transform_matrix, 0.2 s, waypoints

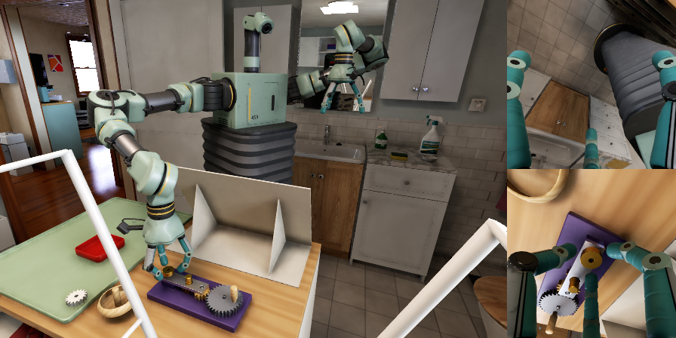R 392 -544 68, 1 0 -100, -43 90 0, 42, tips 0 -29 146, 25 15 147, -25 14 146. L 359 134 406, 0 0 -100, 0 -100 0, 142, tips 0 82 147, 71 -41 147, -71 -41 147. Base. Camera 942 -725 526, -73 59 -34, 62 78 2
right matrix: -0.902 -0.432 0.007 0.392 -0.432 0.902 0.005 -0.544 -0.008 0.001 -1.000 0.068; gripper: 0.042; thumb: 0.000 -0.029 0.146; index: 0.025 0.015 0.147; middle: -0.025 0.014 0.146
left matrix: 1.000 0.000 -0.001 0.359 0.000 -1.000 0.001 0.134 -0.001 -0.001 -1.000 0.406; gripper: 0.142; thumb: 0.000 0.082 0.147; index: 0.071 -0.041 0.147; middle: -0.071 -0.041 0.147
base: 0.000 0.000 0.000

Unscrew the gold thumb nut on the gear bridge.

right matrix: -0.954 0.299 0.007 0.392 0.299 0.954 0.000 -0.544 -0.007 0.002 -1.000 0.068; gripper: 0.040; thumb: 0.000 -0.027 0.146; index: 0.025 0.014 0.147; middle: -0.024 0.014 0.146
left matrix: 1.000 0.000 0.000 0.359 0.000 -1.000 0.000 0.134 0.000 0.000 -1.000 0.405
